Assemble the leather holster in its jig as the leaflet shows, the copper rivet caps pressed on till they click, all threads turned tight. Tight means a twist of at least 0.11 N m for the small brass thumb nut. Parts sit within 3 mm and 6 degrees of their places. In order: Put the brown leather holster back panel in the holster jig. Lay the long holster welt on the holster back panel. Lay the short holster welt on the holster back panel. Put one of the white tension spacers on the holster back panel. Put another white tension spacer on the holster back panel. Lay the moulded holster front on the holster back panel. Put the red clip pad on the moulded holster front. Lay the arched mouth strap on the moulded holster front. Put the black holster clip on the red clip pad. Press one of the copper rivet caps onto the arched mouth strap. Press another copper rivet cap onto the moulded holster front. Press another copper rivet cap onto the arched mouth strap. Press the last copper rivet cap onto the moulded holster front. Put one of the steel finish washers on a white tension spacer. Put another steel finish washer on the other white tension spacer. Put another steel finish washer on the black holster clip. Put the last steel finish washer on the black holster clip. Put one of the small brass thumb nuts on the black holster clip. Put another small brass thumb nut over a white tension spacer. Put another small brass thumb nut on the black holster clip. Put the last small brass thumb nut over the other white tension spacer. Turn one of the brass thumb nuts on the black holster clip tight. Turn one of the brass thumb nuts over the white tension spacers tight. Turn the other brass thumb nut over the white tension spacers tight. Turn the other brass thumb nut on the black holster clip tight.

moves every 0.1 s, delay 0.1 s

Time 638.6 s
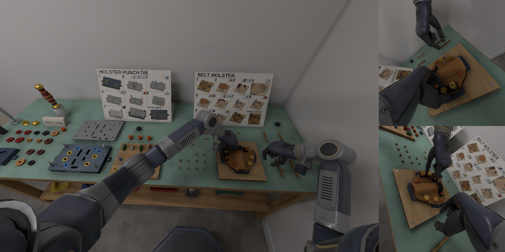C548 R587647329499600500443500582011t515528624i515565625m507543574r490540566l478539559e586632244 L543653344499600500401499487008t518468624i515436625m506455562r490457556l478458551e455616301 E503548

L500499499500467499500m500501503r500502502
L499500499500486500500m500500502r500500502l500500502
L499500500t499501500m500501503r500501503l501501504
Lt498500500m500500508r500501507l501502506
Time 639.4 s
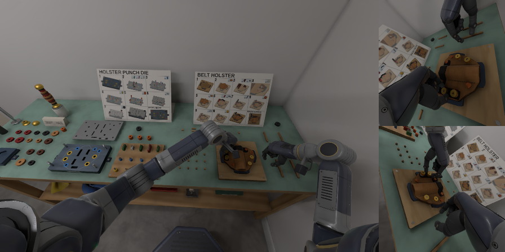C548 R587647329499600500443500582011t515528624i515565625m507543574r490540566l478539559e586632245 L543652345500600500419500442006t515468624i516438625m507456573r490460565l478461559e454621296 E503548

Lm500500497r500500497l501499497
Li502515495m500500497r500500497
Lm500500497l500500498
L499499499500501500500m500500497r500499497l500500498
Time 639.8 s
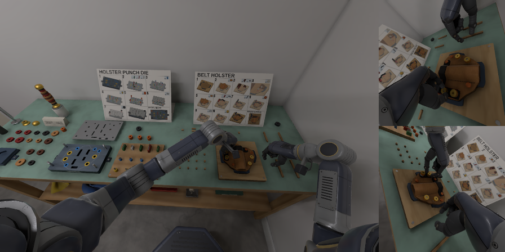C548 R587647329499600500443500582011t515528624i515565625m507543574r490540566l478539559e586632244 L543653345500600500419500442003t516466623i516440624m507456569r490460561l479460556e454621296 E503548

L499500499500515500500
L499500499500535500500m500500497r500499497l500499498
L498500499500545500500
L499500499500548500500t499485495m500499498r500499498l500499498
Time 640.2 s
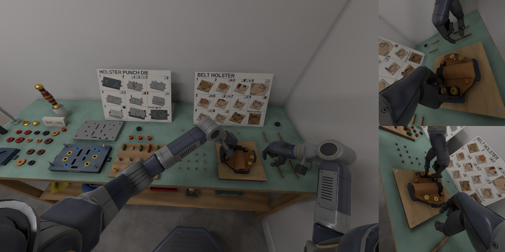C548 R587647329499600500443500582011t515528624i515565625m507543574r490540566l478539559e586632245 L543653345499600500406499465003t517466623i516440625m507456566r490459558l478460553e454619299 E503548

L499500498500548499500
L499500499500547499500t494487496m500499499r500499499l500499499
L499499500500534499500
L499499501500515499500t492489496r500499499
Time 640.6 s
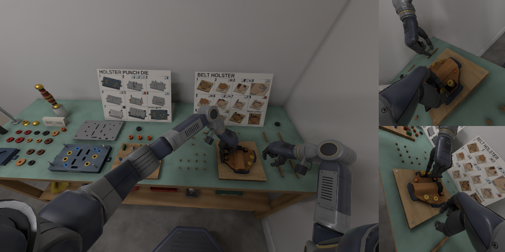C548 R587647329500600500443500582011t515528624i515565625m507543574r490540566l478539559e586632245 L543653344499600500407500536001t521464623i516440625m507455564r490458556l478459551e462607307 E503548

L499499501
Lt491490497i503513496
Lt494492498i502512496
Lt496496499i501506498
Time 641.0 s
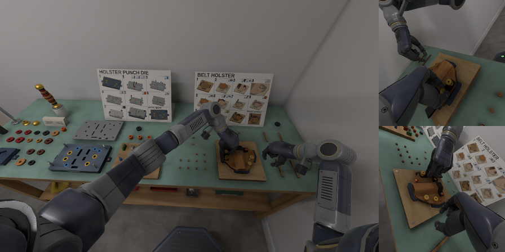C548 R587647329500600500443500582011t515528624i515565625m507543574r490540566l478539559e586632245 L543653344501600499412501548002t521464623i516439625m507455563r490457556l478458551e465604309 E503548

L500499501501499501500t500500499i499500500
L499499502501497500500t500501500i500498500
L499500501500495500500t500502500i500497500
L498500501500485500500t499502500
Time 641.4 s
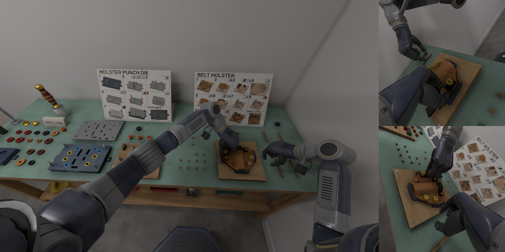C548 R587647329499600500443500582011t515528624i515565625m507543574r490540566l478539559e586632245 L543652344500600499411501545004t522466623i516438625m507455563r490457556l478458551e465604308 E503548

L498500501501471501500
L498500499501461501500e473525487
L499499499500456500500
L499499499500455499500
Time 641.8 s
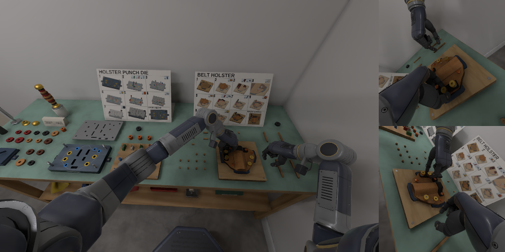C548 R587647329499600500443500582011t515528624i515565625m507543574r490540566l478539559e586632244 L543653345499600500400499500007t522468623i516436625m507455563r490457556l478458551e456612304 E503548

L500499499500456499500
L500499499500469499500t499501500m500500501r500500501
L499499499501486500500l500500501
hold
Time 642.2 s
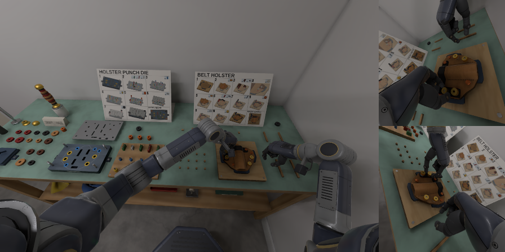C548 R587647329499600500443500582011t515528624i515565625m507543574r490540566l478539559e586632245 L543652345501600500414500449008t521469623i516436625m507455564r490457556l478458551e453620298 E503548

hold
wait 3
L499500498
hold
hold
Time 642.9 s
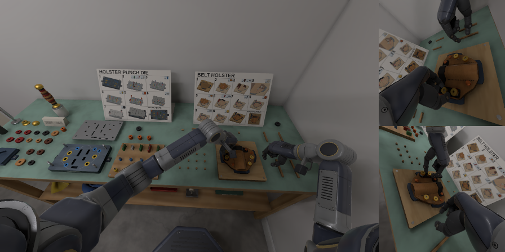C548 R587647329499600500443500582011t515528624i515565625m507543574r490540566l478539559e586632245 L543652345500600500415500448008t521469623i516436625m507455564r490457557l478458552e453620297 E503548

Lt500501500i499500500
L499500498t500502500i499498499
L500500498
L500500498t500502500i500498500
hold
Li500500501
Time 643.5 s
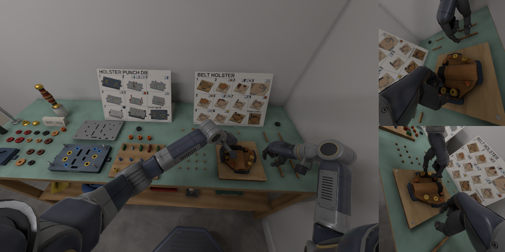C548 R587647329499600500443500582011t515528624i515565625m507543574r490540566l478539559e586632245 L543653344500600500415500448010t520470623i515433625m507455564r490457557l478458552e453620297 E503548

hold
Lt500502501
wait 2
L499500500t494500501i500505500m499501510r500503509l501503508
Lt494499501
L498500501500500500500t495498501
Lt499498499i501504499
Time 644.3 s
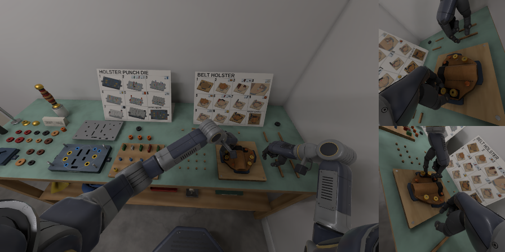C548 R587647329499600500443500582011t515528624i515565625m507543574r490540566l478539559e586632245 L543652344500600500415500448009t516470624i515436626m506457572r490460564l478461558e453620297 E503548

Lt501491497i502510497m500500499r500499499l500500498
L499500499500503500500t501485495i502516495m500500497r500500497l501500497
L499500499500519500500t502481494i503519493
L499500499500537500500m500500497r500500497l501499497
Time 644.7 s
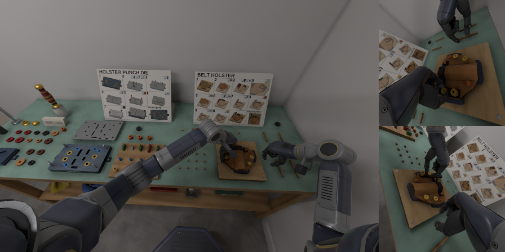C548 R587647329499600500443500582011t515528624i515565625m507543574r490540566l478539559e586632245 L543652345500600500414500449004t515467623i516440625m506456572r490460564l479461558e453620298 E503548

L499501499500544500500t501483494m500500497r500500497
L499501499500545500500t498485495i503516494m500500497r500500497l500500498
L499501498500546500500t495488496i503514495m500500497r500500497l500500498
L499500497500543500500t493490497i502513496m500500497l500500498
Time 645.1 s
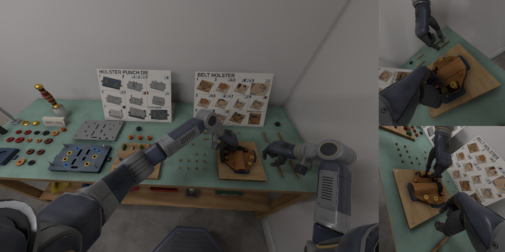C548 R587647329500600500443500582011t515528624i515565625m507543574r490540566l478539559e586632244 L543653345500600500400500508003t521466623i516440625m506456569r490460560l479460555e456612305 E503548

L499500497499527500500t492491497i502512496m500500497r500499498l500499498
L499499499m500500497r499499498l500499498
Lt493492497i502510497m500500497
L499500500501500500500t493493498i501509498m500499498r500499499l500499499
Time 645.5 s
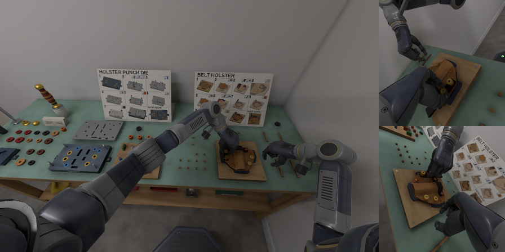C548 R587647329499600500443500582011t515528624i515565625m507543574r490540566l478539559e586632245 L543653344500600499412500547003t519467624i516440625m506456565r490459558l479460552e465603309 E503548

L499500500t494494498i502508497l500499499
Lt494495498i501507497r500498499
Lt497496499i501505499
L499499500500499500500t502499500i500502500r500501500
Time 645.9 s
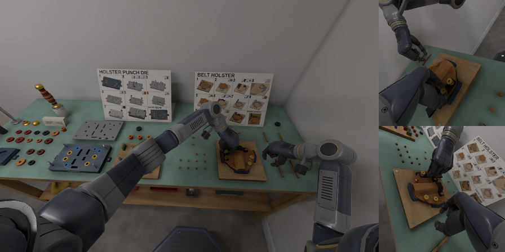C548 R587647329499600500443500582011t515528624i515565625m507543574r490540566l478539559e586632245 L543653345500600500412500548005t514467624i516440625m506455563r490458556l478458551e465603309 E503548

Lt504500500i500499500l500500501
L498500499500499500500t503502500i500498500
L498500499500496500500t501503500i499497500
L498500499500481501500t500504500i499496500
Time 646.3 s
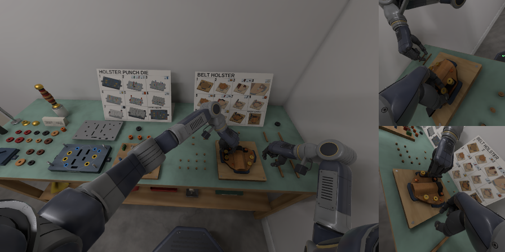C548 R587647329499600500443500582011t515528624i515565625m507543574r490540566l478539559e586632244 L543653345500600500411500546007t517469624i516438625m506455563r490459557l478458552e465603309 E503548

L499500499500464501500t499504500i499494500m500502504r500501502l500500501
L499499498501457500500t499503500i500494500m500501504r500501506l501502505e471527485
L499498498501456499500t499502500i500497500m500501507r500501505l501501503
L500498498500455499500t499501500m500500504l501503504
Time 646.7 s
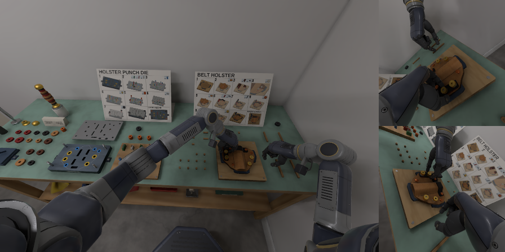C548 R587647329499600500443500582011t515528624i515565625m507543574r490540566l478539559e586632244 L543653345499600500400499502014t516473624i515432625m506456566r490460559l478459554e455612304 E503548

L500499499500458499500i500501500r500500502l501502503
L500499499500474499500m500500502r500500502
Lm500500502r500500502
Lm500500502r500500502l500499501
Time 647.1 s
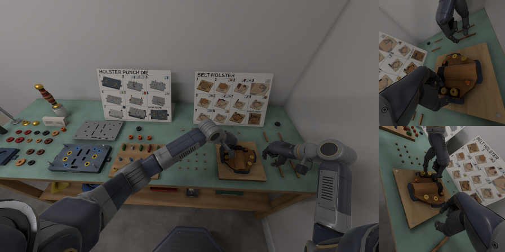C548 R587647329499600500443500582011t515528624i515565625m507543574r490540566l478539559e586632245 L543652345501600500414501449015t516474624i515431625m506457570r491460563l479462558e452620298 E503548

Lm500500502
Lm500500502l500499501
Lm500500502r499499501
hold
hold
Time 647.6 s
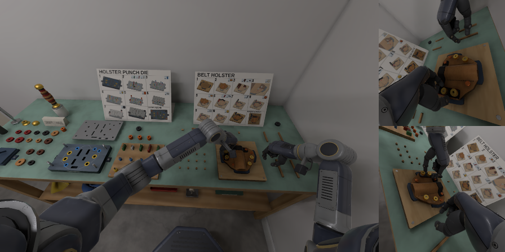C548 R587647329499600500443500582011t515528624i515565625m507543574r490540566l478539559e586632245 L543652345501600500415500448015t516474624i515431625m507457573r490460566l479461559e452620298 E503548

hold
hold
hold
hold
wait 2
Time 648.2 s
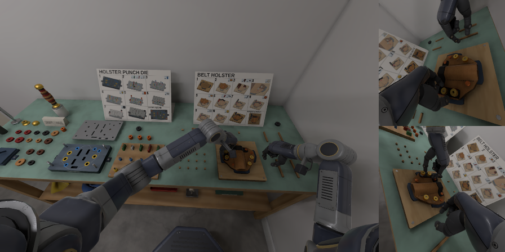C548 R587647329499600500443500582011t515528624i515565625m507543574r490540566l478539559e586632245 L543652345500600500415500448015t516474624i515431625m507457574r490460566l479461560e452619298 E503548

hold
hold
hold
hold
hold
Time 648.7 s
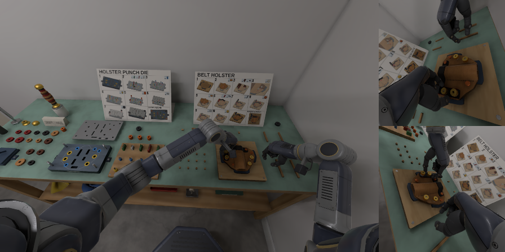C548 R587647329499600500443500582011t515528624i515565625m507543574r490540566l478539559e586632245 L543652345500600500415500448015t516474624i515431625m507457574r490460566l479461560e452619298 E503548

hold
hold
hold
hold
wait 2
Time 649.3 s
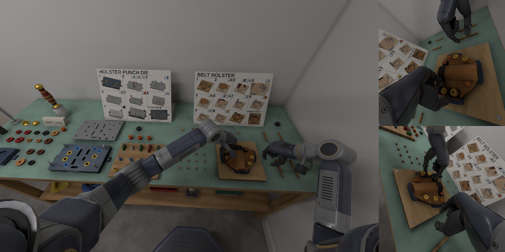C548 R587647329499600500443500582011t515528624i515565625m507543574r490540566l478539559e586632245 L543652345500600500415500448015t516474624i515431625m507457574r490460566l479461560e452619298 E503548

hold
Lt500498500i500503500
Lt499496500i500505500
L499500500i500505500
Lt499497500i500505500
Lt500499500i500501499
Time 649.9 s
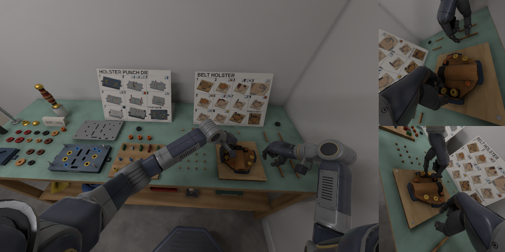C548 R587647329499600500443500582011t515528624i515565625m507543574r490540566l478539559e586632245 L543653345501600500415500448010t515471624i515435626m507457574r490460566l479461560e452619298 E503548

Lt501497499i501506498r500500499
Lt501490497i501512496m500500498r500500497l500500498
Lt502483495i503518494m500500497
Lt502482494i503519493m500500497r500500497l501500497
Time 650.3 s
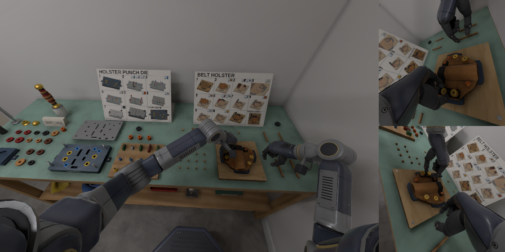C548 R587647329499600500443500582011t515528624i515565625m507543574r490540566l478539559e586632245 L543653345501600500415500448007t515469624i515437625m507457573r490460564l479461558e452619298 E503548

Lm500500497r500500497
Lt503482494m500500497l501499498
Lm500500497r500500497l500500498
Lm500500497l500500498
Lm500500497r500499497l500500498
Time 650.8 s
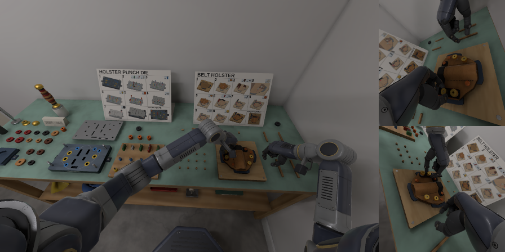C548 R587647329499600500443500582011t515528624i515565625m507543574r490540566l478539559e586632245 L543653345501600500414501448006t514468623i516438625m507457568r490460561l479460555e452620298 E503548

L499499500500502501500m500500497r500499497l500499498
L498499500500518501500t504483495m500500497l500499498
L498499499500536501500m500499498r500499498l500499498
L499499500500545500500m500499498
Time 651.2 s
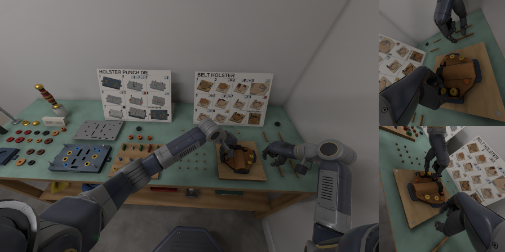C548 R587647329499600500443500582011t515528624i515565625m507543574r490540566l478539559e586632245 L543653345500600500409500459005t515468623i516439625m507457565r490459557l478459552e452618300 E503548

L499499500500547499500i503518494m500499499r500498499l500499499
L500499500500547499500t498485494
L500499499500545500500t495486495
L499499498500531500500
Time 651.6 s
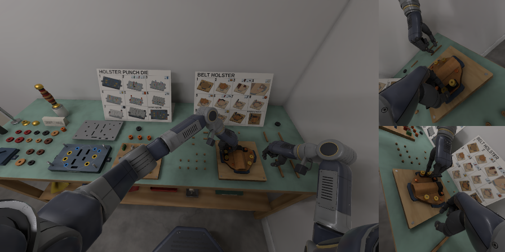C548 R587647329500600500443500582011t515528624i515565625m507543574r490540566l478539559e586632244 L543653345500600500404500527002t522465623i516440625m507455563r490457556l478458551e459608307 E503548

L499498498500513499500t491489496i503517494
Lt490490497i503515495
Lt489492497i502513495
Lt494494498i502512496
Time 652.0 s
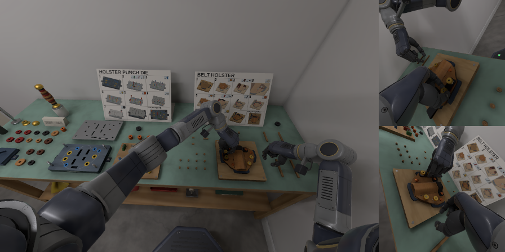C548 R587647329499600500443500582011t515528624i515565625m507543574r490540566l478539559e586632245 L543653345501600500415501552002t522465623i515439625m507455563r490457556l478458551e466601310 E503548

L499499499500499501500t496497499i501506498
L499499500500498501500t501500500i500499500
Lt501501500i500498500
L499499500500499500500t500503500i500497500
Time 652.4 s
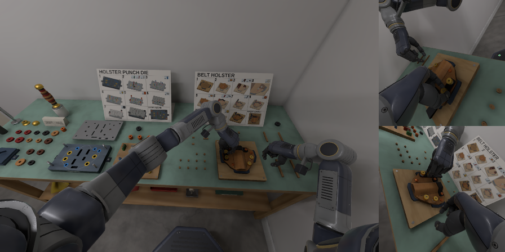C548 R587647329499600500443500582011t515528624i515565625m507543574r490540566l478539559e586632245 L543652345500600500414500551003t522466623i516439625m507455563r490457556l478458551e466601310 E503548

L499500499500486500500t500504500i500496500
L499500499501468500500t497506500i500495500m500501503r500502502l500501501
L498499498501458500500t495505501m500501507r500502506l501502505e466528487
L499498498500454500500t494504501m500501508r500500505l500501503
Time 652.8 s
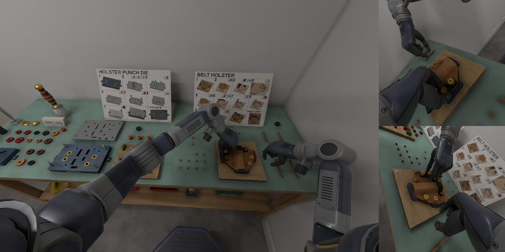C548 R587647329499600500443500582011t515528624i515565625m507543574r490540566l478539559e585632244 L543653345499600500404499529010t522470623i516434625m507456564r490458556l478458551e459607307 E503548

L500499498500453499500m499500506r500501503l501501505
L500500498500453499500t497501500m499500504r500500502l501501504
L500499499500466499500t498501500r500500502
L500499499500485500500m500500502r500500502l500500502
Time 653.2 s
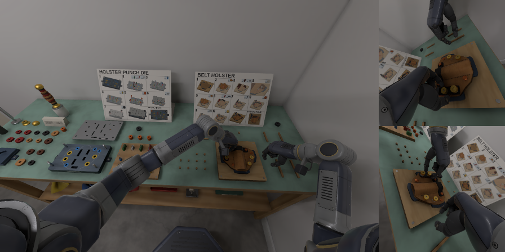C548 R587647329499600500443500582011t515528624i515565625m507543574r490540566l478539559e586632244 L543653345500600500409500460014t516474624i516432625m506457572r490459562l479460557e451618300 E503548

Li499500500r500500502
Lr500500502l500500501
L499499500r500500502
hold
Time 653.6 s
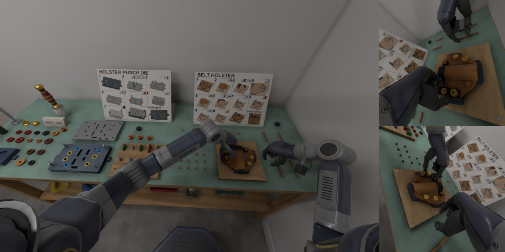C548 R587647329499600500443500582011t515528624i515565625m507543574r490540566l478539559e586632245 L543653345500600500415500448015t515474624i515431625m506457574r490459564l478461559e452619299 E503548

hold
hold
hold
hold
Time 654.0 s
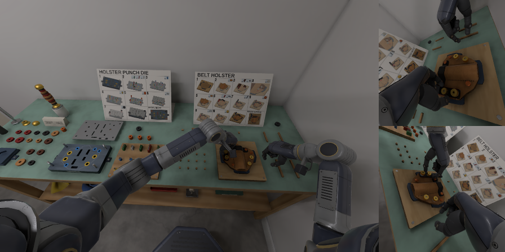C548 R587647329499600500443500582011t515528624i515565625m507543574r490540566l478539559e586632245 L543653345500600500415500448015t515474624i515431625m506457574r490459566l479461559e452618299 E503548

Li500501501
hold
hold
Lt500495500i501507500
L498500498
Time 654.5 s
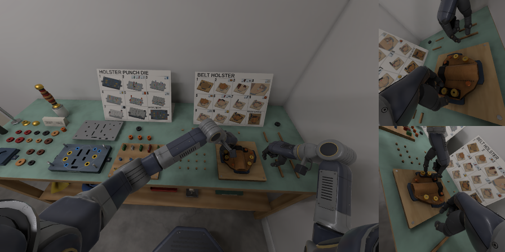C548 R587647329499600500443500582011t515528624i515565625m507543574r490540566l478539559e586632245 L543652345500600500415500448015t515474624i515432626m506457574r490459566l479461559e452618299 E503548

Lt500495500
Lt500499500i500505499
Li500502499
Lt500498500i500503499
